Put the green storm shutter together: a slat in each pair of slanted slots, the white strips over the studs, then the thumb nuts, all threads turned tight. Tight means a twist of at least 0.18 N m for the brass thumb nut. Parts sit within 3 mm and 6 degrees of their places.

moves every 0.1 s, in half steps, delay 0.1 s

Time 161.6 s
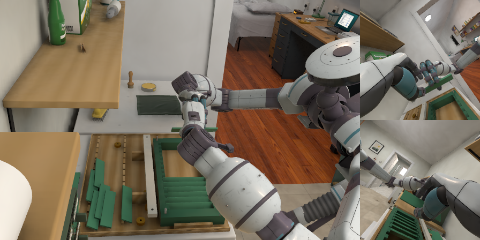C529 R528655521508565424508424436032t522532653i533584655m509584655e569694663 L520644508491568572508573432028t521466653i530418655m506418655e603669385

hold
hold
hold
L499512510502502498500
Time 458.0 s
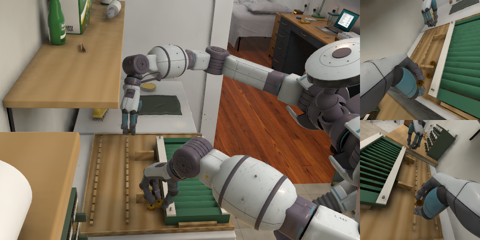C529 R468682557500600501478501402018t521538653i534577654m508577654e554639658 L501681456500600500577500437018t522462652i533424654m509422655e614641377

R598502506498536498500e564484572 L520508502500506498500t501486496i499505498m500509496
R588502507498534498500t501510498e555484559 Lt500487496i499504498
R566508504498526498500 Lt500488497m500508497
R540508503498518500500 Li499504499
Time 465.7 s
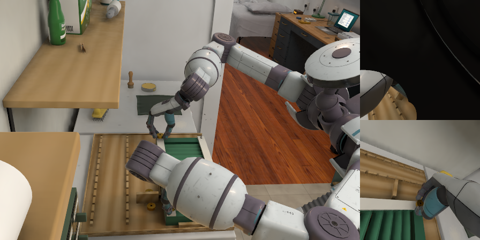C529 R494687558499600500406499534019t520537653i533577654m509578655e559625660 L508686456500600501450501414018t525462653i534425654m508423653e591648391

Ri499495499
hold
Rt501509498
R502502498500500500500t501506499i500497499m499495499 Lt497490497i499502499m500504498
R502502498502500504500t500501500i500499500m500499500 L498502502504500497500t499498500i500501500m500501500
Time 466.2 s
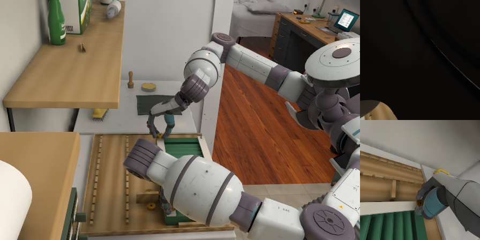C529 R494687558499600501408498538018t521538653i533577654m509578654e557624657 L508686456500600500445500416018t524462653i534425654m508423653e589648393

R504504497503498506500t500499500i500501500m500501500 L498502502507498495500t500501500i500499500m500499500
R502504496502498504500
R502504498500494502500t500499500i500501500m500500499 L500502502500494500500t500500499i500499500m500499500
R502500500500480500500t500499500i500501500m500500499 L500500502500480500500t500500499i500498500m500499500
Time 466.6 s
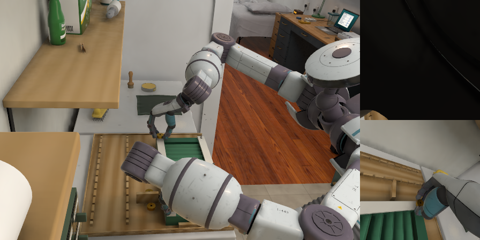C529 R495687558495600502408495538022t521537653i533578655m509580655e557624657 L508686457502600504446504416021t525465653i534424654m508422654e589649393

R502496502500464500500t500496500i500504500m500503500 L500498500500464500500t499502500i500497500m500497500
R500496502498444500500m500504500e540512555 L502498498500444500500i500497500e553496460
R500496502498428500500 L504498498500426500500
R500496504498418500500 L504496500500416502500m500499500
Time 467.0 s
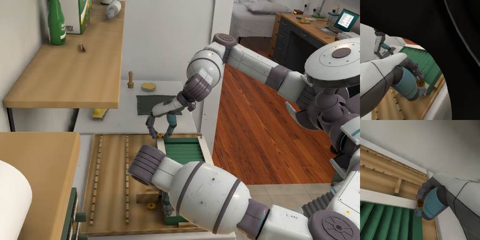C529 R495687558495600501401495512027t521534653i533582654m509583655e562626664 L508686457501600503469504405026t524467653i534421654m508420654e595649388

R498498504498414500500e552514557 L504498500502414502500t499500500i500498500m500498500e587490448
R496498503498420500500m500499500 L502498500502420502500t498500500i500497500
R496496502496430500500e525510525 L502498498502426502500
R496500502496434498500 L500500500502430502500t498500500m501499501
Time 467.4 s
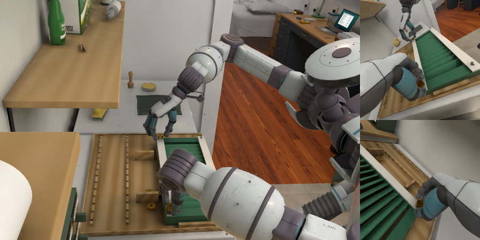C529 R495686558496600499412496453030t521533653i533582655m509584654e571630675 L508685457499600503530503405028t523467653i534419654m508418654e611646378

R498500502498434498500i500501500 L500500500502434502500i499499501
R498500502498434500500 L502500500500434502500
R498500502498434500500 L502498500500432502500e532480488
R498502502498434498500 L500498500500432504500
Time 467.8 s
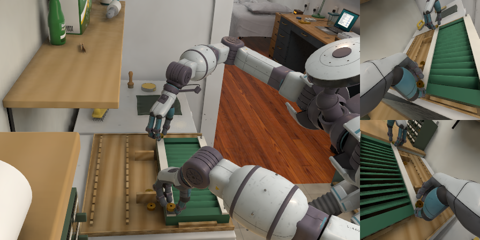C529 R494686558497600497445496416030t521533653i533583655m509583654e572634677 L508685457498600502573503432030t521467653i534417655m509417655e620644374

R498502500498432498500e467526472 L500498500500430502500
R498502500500432498500 L500500500500426502500
R498502502500434498500 L500500502498424502500
R498502502500438496500e455514452 L502500504498420502500
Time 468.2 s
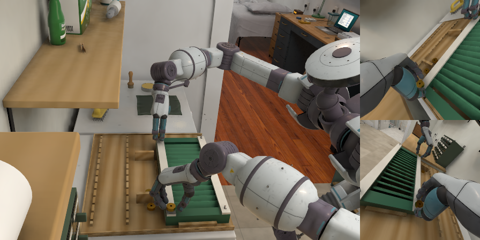C529 R494687558499600496493496400030t521533653i533583655m509583654e566640672 L508685457497600501597504478030t521467653i533417655m509417655e622641374

R498504502500450496500 L500500504498412502500
R498504500500466498500 L500500502498408500500
R500502500502484498500 L500500504498412500500
L500502504496426500500e424482547
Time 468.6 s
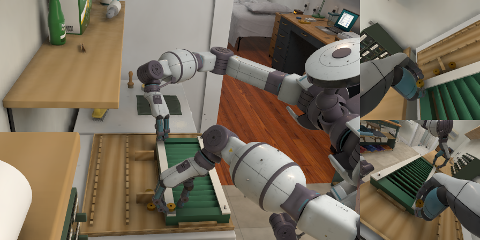C529 R494687558502600495529495405030t521533653i533583655m509583654e559643665 L509686457497600500591503541030t521467653i533417655m509417655e610638379

L500502502496444500500
R500500500500500500500 L500502502496462500500
hold
hold
